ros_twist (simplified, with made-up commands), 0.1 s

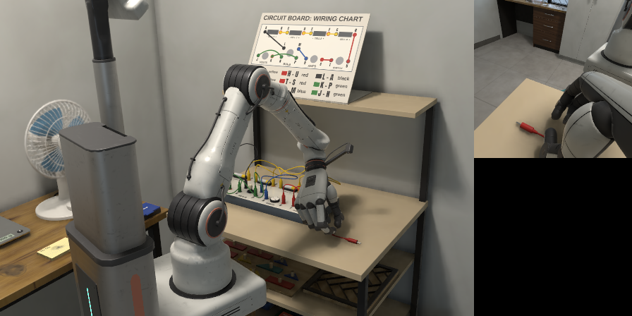R 512 -42 780, 15 -41 -90, -94 -35 0, 7, tips 25 46 155, 25 88 157, 9 62 105, -14 57 94, -30 55 84. Camera -537 -967 1519, 56 75 -34, 79 -61 -5

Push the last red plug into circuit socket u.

twist: {linear: {x: 0.058, y: -0.103, z: -0.025}, angular: {x: -0.05, y: -0.02, z: -0.35}}
gripper: {position: 0.008}
thumb: {thumb_x: 0.000, thumb_y: 0.000, thumb_z: 0.000}
index: {index_x: 0.000, index_y: 0.000, index_z: 0.000}
middle: {middle_x: 0.000, middle_y: 0.000, middle_z: 0.000}
ring: {ring_x: 0.000, ring_y: 0.000, ring_z: 0.000}
little: {little_x: 0.000, little_y: 0.000, little_z: 0.000}
